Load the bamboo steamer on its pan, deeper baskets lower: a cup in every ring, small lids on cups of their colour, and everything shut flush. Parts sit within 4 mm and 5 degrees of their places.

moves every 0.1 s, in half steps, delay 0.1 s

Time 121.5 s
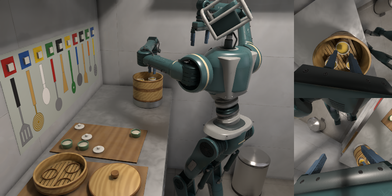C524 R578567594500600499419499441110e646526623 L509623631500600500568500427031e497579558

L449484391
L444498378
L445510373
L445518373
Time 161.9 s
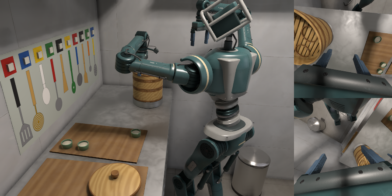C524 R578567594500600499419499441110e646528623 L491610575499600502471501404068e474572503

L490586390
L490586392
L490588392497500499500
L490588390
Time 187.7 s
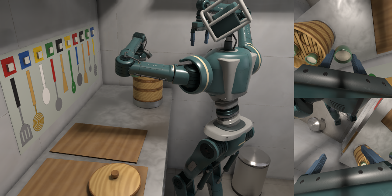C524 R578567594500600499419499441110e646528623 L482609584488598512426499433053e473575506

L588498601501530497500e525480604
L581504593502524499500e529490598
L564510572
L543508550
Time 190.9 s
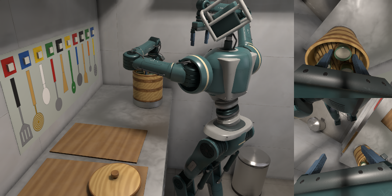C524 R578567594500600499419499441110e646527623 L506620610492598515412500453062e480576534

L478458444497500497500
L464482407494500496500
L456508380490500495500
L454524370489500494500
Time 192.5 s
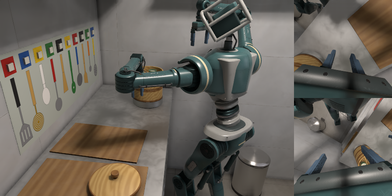C524 R578567594500600499419499441110e646528623 L486634553500600500412500453046e476585479

B496492511
B492483523
B489475533
B487470539
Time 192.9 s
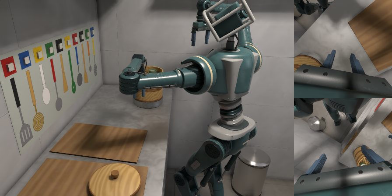C524 R580567593500600499422499437110e646528625 L489634549500600500414500449046e481585476

B487469540
B488472536
L498500501 B491479529
B495487518
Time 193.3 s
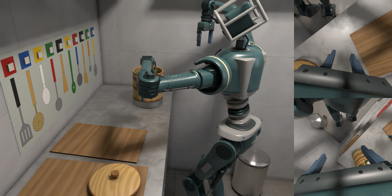C524 R586567594500600499429499429110e648528632 L501634540500600500420500440046e501585466

hold
hold
hold
hold
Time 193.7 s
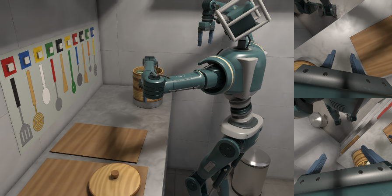C524 R586567594500600499431499428110e648528635 L502634539500600500421500438046e506585464

hold
hold
hold
L493504477500492500500
L486508452500482500500
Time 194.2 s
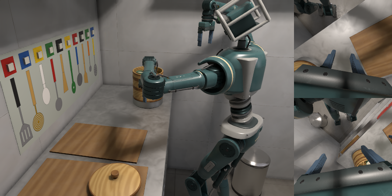C524 R586567594500600499431499428110e648528634 L502634539500600500421500438046e506585464

L476512419500468500500
L469514396500460500500
L466518380500456500500
L463518375500454500500
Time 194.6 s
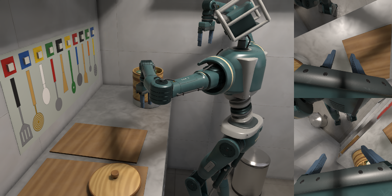C524 R586567594500600499431499428110e648528634 L498636524500600500435500424046e515585450

L463518373498452500500
L463518375498454500500e576500440
L463520375500454500500e572502453
L463518375500452500500e562502463
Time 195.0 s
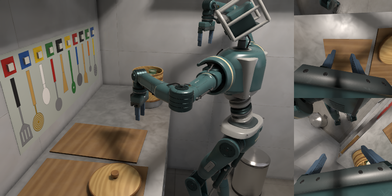C524 R586567594500600499431499428110e648528634 L491640501500600500461500408046e532585435

L463518375498452500500e552498473
L463518377498454500500e543498479
L461518375498454500500e534498485
L461518375500454502500e524502489
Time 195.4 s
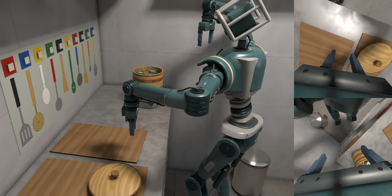C524 R586567594500600499431499428110e648528634 L482644471500600500498500400046e544585428

L463518375500454500500e511500496
L463518375498454500500e500504498
L464518381498458500500
L464516391498464502500
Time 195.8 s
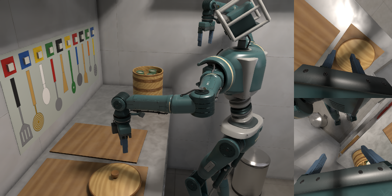C524 R586567594500600499431499428110e648528634 L475648448501600501527500404046e547585427

L473512416498478500500
L480508443
L489504474
hold
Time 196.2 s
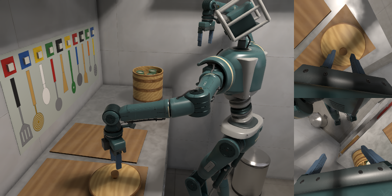C524 R586567594500600499431499428110e648528634 L469651426501600500547500412046e543585429

hold
hold
L500500500
hold
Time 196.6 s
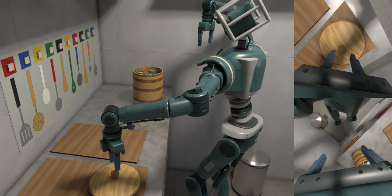C524 R586567594500600499431499428110e648528634 L468651425500600500547500412046e542585429

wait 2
L496526503500500502500
L495552503
L496562503e487514507
L498554500500500500476
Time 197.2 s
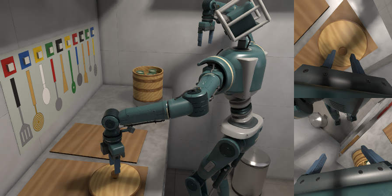C524 R587567594500600499431499428110e648528634 L468656425500600500547500412046e541586429

L500534500
L500514500
hold
hold
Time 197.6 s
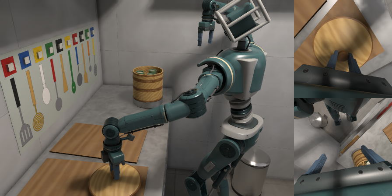C524 R587567594500600499431499428110e648528634 L467664425500600500547500412031e540587430

hold
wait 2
L501486506
L503468516
L506452540
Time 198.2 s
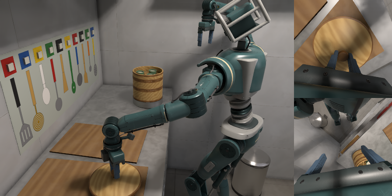C524 R586568594500600499431499428110e648528634 L468663426500600500547500412031e540587430

L511444565
L516438593e516492491
L517436609e509500494
L519436617
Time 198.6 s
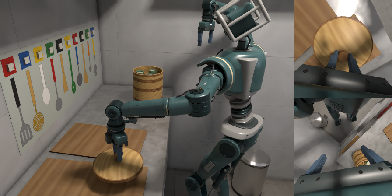C524 R586567594500600499431499428110e648528634 L470650441500600500547500412031e544585428

L519438618
L520440620
L520440620
L520442622e455506521
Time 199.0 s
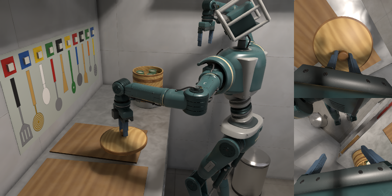C524 R586567594500600499431499428110e648528635 L474637466500600499547500412031e541584429

L520444622
L520446622
L522448622
L520450622
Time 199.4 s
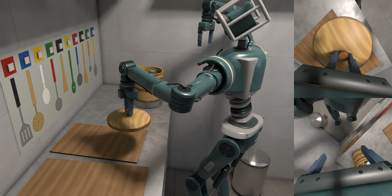C524 R586567594500600499431499428110e648528634 L479626491500600500547500412031e531585436

L521452624
L521452624
L521454624
L521456626e435484596
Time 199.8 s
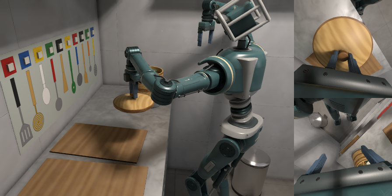C524 R586567594500600499431499428110e648528634 L483615517500600500547500412031e515584450

L521460626e441478605
L521460628e450474610
L523464628e463462609
L523466628e475444613
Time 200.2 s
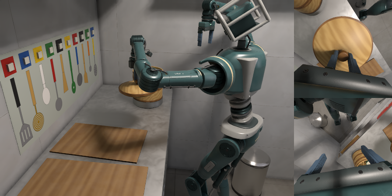C524 R586567594500600499431499428110e648528634 L488607544500600500547499412031e503580472

L521468628e489436608
L520472631e498444615
L522476630
L522480630
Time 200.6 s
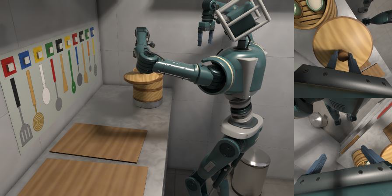C524 R586567594500600499431499428110e648528634 L492601567500600499547499412031e499568496

L522484632
L523490634
L522496632
L521504628
